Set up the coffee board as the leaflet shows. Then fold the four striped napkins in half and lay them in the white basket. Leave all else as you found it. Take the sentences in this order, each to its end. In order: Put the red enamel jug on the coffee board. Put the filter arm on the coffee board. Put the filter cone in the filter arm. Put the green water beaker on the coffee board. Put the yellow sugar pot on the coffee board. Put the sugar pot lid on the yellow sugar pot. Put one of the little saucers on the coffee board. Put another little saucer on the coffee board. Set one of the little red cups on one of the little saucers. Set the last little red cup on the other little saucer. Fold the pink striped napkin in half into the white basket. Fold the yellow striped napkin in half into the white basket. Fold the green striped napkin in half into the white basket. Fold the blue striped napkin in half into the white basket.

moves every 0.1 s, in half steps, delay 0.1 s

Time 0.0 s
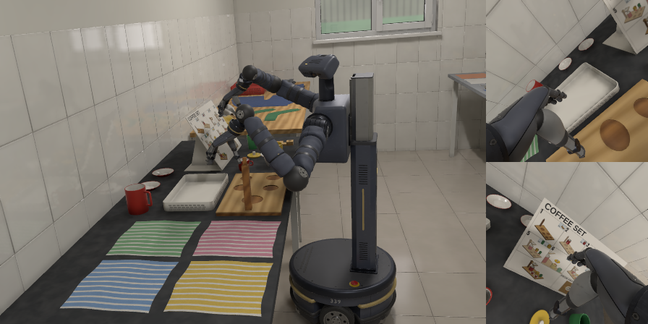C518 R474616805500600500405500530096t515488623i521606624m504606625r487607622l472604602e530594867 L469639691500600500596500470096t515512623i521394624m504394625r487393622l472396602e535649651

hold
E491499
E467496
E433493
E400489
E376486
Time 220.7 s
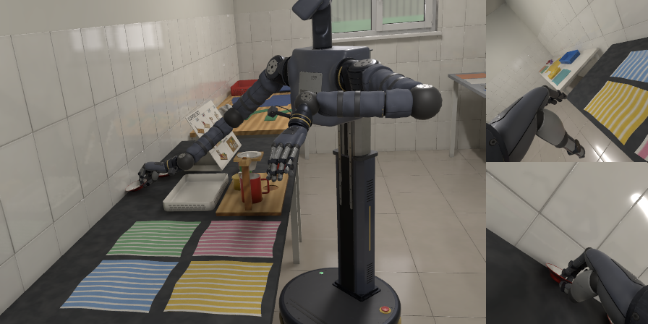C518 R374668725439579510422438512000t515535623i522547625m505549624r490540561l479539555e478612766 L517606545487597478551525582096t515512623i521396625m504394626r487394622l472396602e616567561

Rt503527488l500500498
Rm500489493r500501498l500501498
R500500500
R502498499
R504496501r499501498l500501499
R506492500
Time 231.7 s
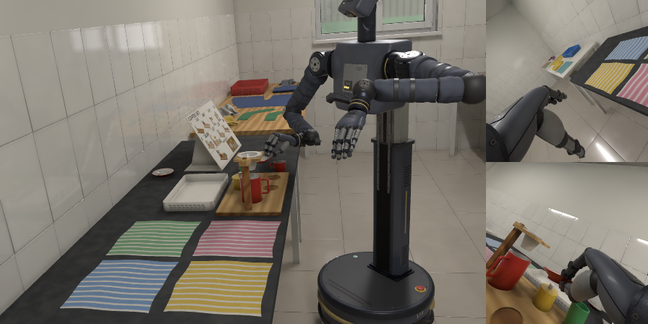C518 R514641707428557461446418481000t516535623i523546624m507549624r490543556l478541551e548621810 L565606579486597478551526582096t515512623i521396625m504394626r487394622l472396602e664567594

R524534470498494500500
R518542473
R511550476500498500500
R504552478
R502552482
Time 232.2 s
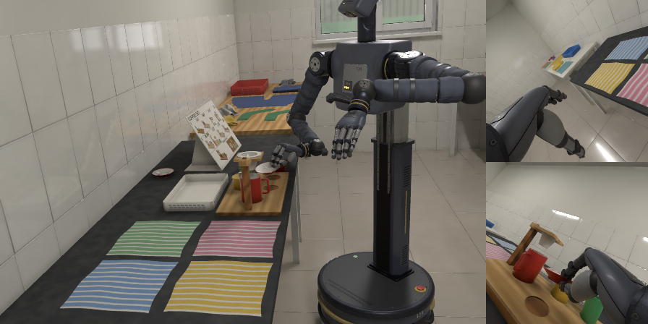C518 R519652699429557458446418479000t516535623i523546624m507549624r490543556l478541551e552628804 L565606579487597478551525582096t515512623i521396625m504394626r487394622l472396602e664567594

R503544484
R502536488
R502524492
R501514496
R500506498
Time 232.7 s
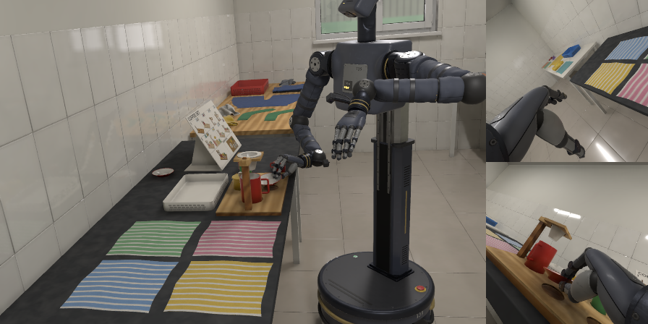C518 R519662696430557458446418479000t516535623i523546624m507549624r490543556l478541551e555632798 L565606579487597478551525582096t515512623i521396625m504394626r487394622l472396602e664567594

hold
hold
Rt505526489i494484491m498487491
hold
R500502500
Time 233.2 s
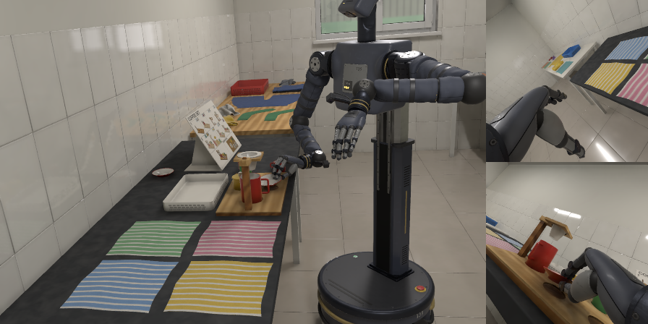C518 R519662695430557458446418479000t516535623i523547624m506548624r490543556l478541551e555632798 L565606579487597478551525582096t515512623i521396625m504394626r487394622l472396602e664567594

R500506502
R500510502
R500512500
R502514500e497500493
R502514500
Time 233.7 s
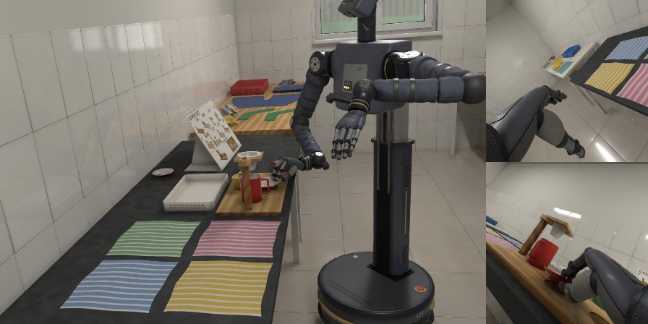C518 R519664696430557458446418479000t516535623i523547624m505548623r490543556l478541551e555632798 L565606579487597478551525582096t515512623i521396625m504394626r487394622l472396602e664567594

R500510500
R500506500
hold
R502502500
hold
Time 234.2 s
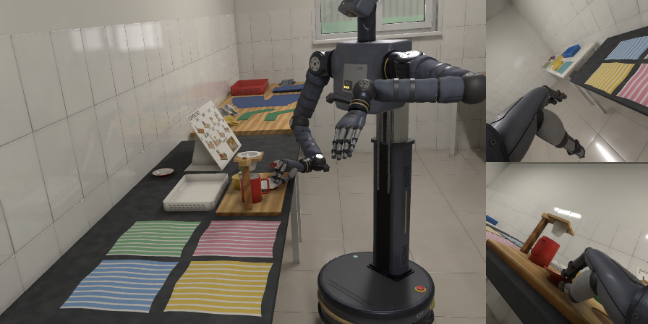C518 R519666696430557458446418479000t516535623i523547624m505548623r490543556l478541551e555632797 L565606579487597478551525582096t515512623i521396625m504394626r487394622l472396602e664567594

hold
Rt503520493i495487494m499490494
Rt501507498i498496498m500497498
Rt500499500i500501500m499501500
Rt500498500i500503500m498502500
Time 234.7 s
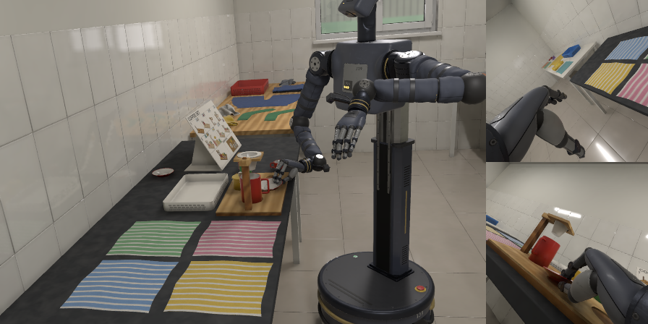C518 R519667696430557458446418479000t516534624i524547625m507549624r490543556l478541551e555632797 L565606579487597478551525582096t515512623i521396625m504394626r487394622l472396602e664567594

Rt500497500i501505501m500503500
Rt500496500i501505501m500504500
Rt499493500i500511500m500510501r500498504l500499502
Rt499492501i500510500m500510501l500498505
Rt499492502i499508500r500498507l500499504
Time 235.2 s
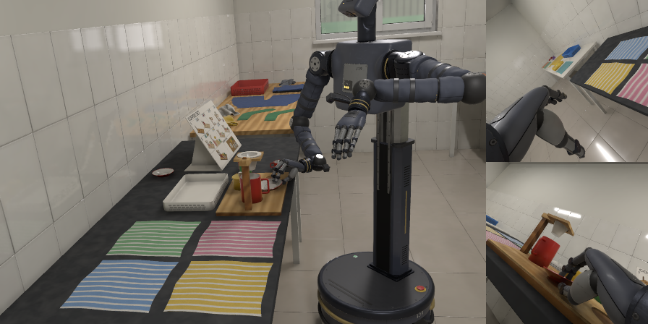C518 R519666696430557458446418479011t516531623i524557625m506558624r490542558l478541553e555632797 L565606579486597478551525582096t515512623i521396625m504394626r487394622l472396602e664567594

R500502502t498492502
Rt498491502r500500504l500500502
Rr500500502
Rt498490501r500500502
Rm500501500l501500502
Rt497490501r500500501
R502506502t497489502
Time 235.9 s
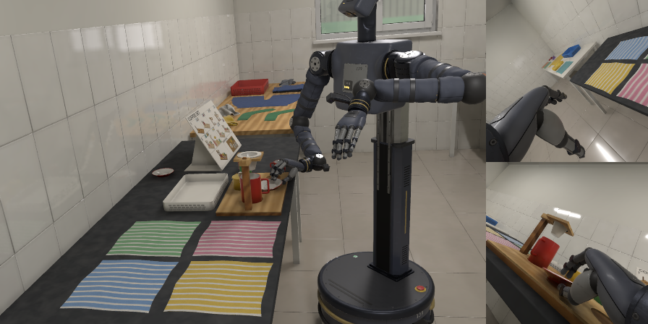C518 R519666696429557457446418480019t516529623i524563625m506563625r490540566l479540559e555632797 L565606579486597478551525582096t515512623i521396625m504394626r487394622l472396602e664567594

R506506503l500499501
R507506505t497488502
R509506506
R511506506t497487501
R511506506
R513506507t497486501
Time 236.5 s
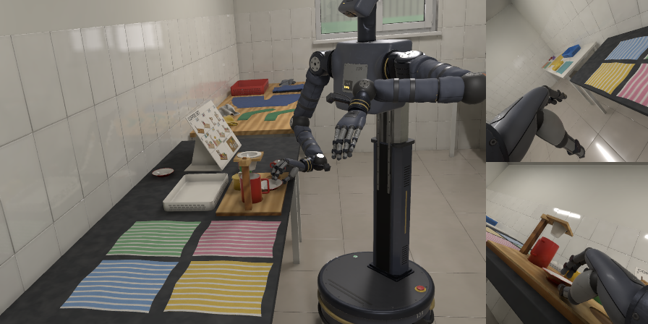C518 R521666696429556457447418480019t515529624i524563625m506563625r490540566l478539559e556632797 L565606579486597478551525582096t515512623i521396625m504394626r487394622l472396602e664567594

R513506507t497486502
R515508507t498486502
R515508509
R517508509
R518506510t499485501
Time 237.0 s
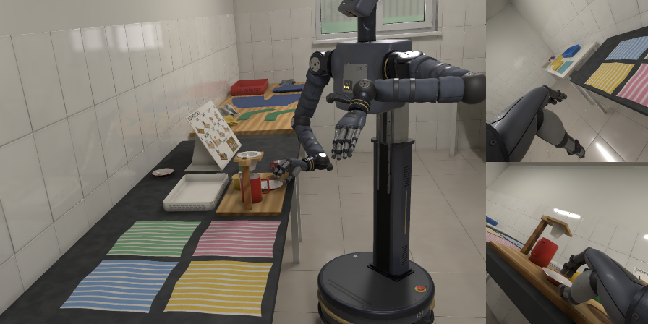C518 R523665698429556457447418480020t514528624i524563625m506563625r490540566l478539559e557632798 L565606579486597478551525582096t515512623i521396625m504394626r487394622l472396602e664567594

R520504510
R520502510t499485501
R519500508
R517496507
R515494507
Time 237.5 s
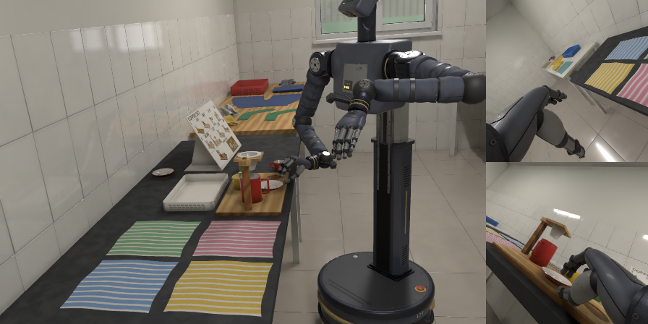C518 R528665700429557457447418480023t514525624i524563625m506563625r490540566l478539559e559632800 L565606579486597478551525582096t515512623i521396625m504394626r487394622l472396602e664567594

R511494506t500491501
Rt501502500
R502498502t501513499
Rt501515499
hold
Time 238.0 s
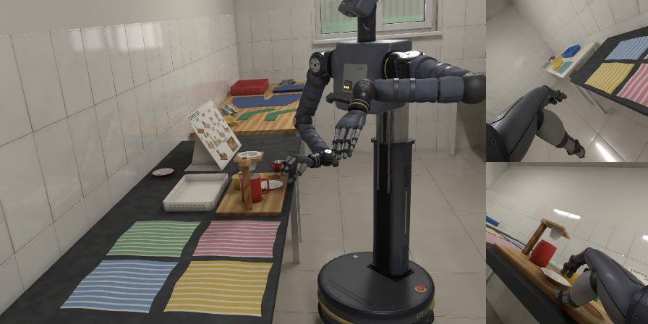C518 R530663701430557458446418479028t514520625i524563625m506563625r490540566l478539559e560632802 L565606579487597478551525582096t515512623i521396625m504394626r487394622l472396602e664567594

Rt501503499
R499496504t501505498i500498499m500497499r500500499l501501499
R494490509502502498500t500501500i500502500m500501500r500500501l501500500
R488480518504506499500t500499501r500500501
R485472526505508497500t500497501i500504501m500504501l500500501
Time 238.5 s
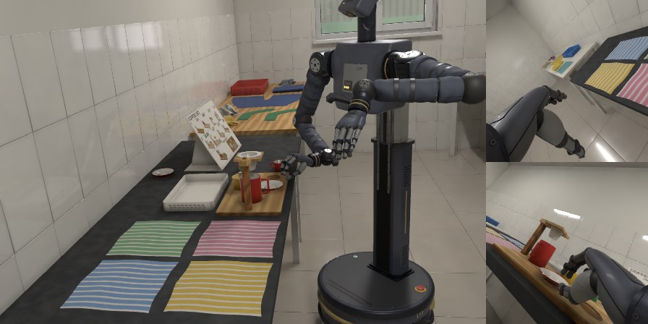C518 R529663702430558458446419479016t515531623i524562625m506562624r490540566l479539559e559631803 L565606579486597478551525582096t515512623i521396625m504394626r487394622l472396602e664567594

R481464533507510497500t500498500i500502500
R476458540509512498500t500497500i500503500m500503500e484478528
R470456547509514496500m500502500
R466458550507514495500t500498500m500502500
R461464553507516495500
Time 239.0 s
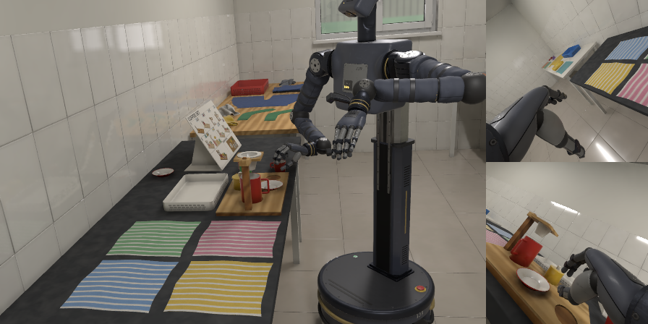C518 R524653712428562469441422479025t515527624i524567625m506567625r490540567l479539560e557626810 L565606579486597478551525582096t515512623i521396625m504394626r487394622l472396602e664567594

R457470555505516495500
R454478556503516494500
R452484560501518494500e476464530
R449488561501518494500
R448490559501518494500
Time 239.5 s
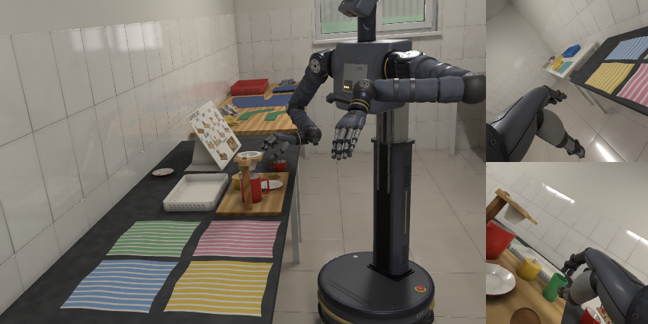C518 R512646727428567482435426485027t515526624i524567625m506568625r490540567l479539560e552617819 L565606579486597478551525582096t515512623i521396625m504394626r487394622l472396602e664567594

R448490559501518494500
R448490559499518494500
R448490559499518494500
R447492561501518494500e475452522
R447492561501518494500
